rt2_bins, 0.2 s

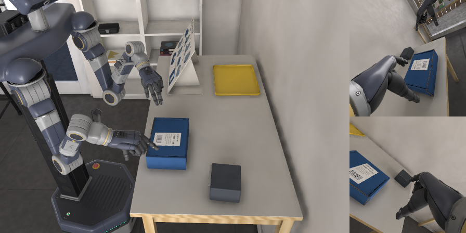R 494 -266 990, 32 11 -94, 89 29 34, 72, tips 15 -12 123, 15 106 124, 7 43 74, -10 40 66, -22 39 60. L 436 51 986, 21 -20 -96, -68 68 -29, 96, tips 15 12 123, 24 -106 124, 7 -106 126, -10 -41 65, -22 -39 60. Base. Camera 821 -925 1768, -22 73 -65, 97 25 -5

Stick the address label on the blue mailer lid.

0 126 126 129 127 127 129 65 128 128 128 128 128 128 128 128 128 128 128 128 128 128 128 122 144 139 122 122 144 1 128 128 128 128 128 128 128 128 128 128 128 128 128 128 128 128 128 128
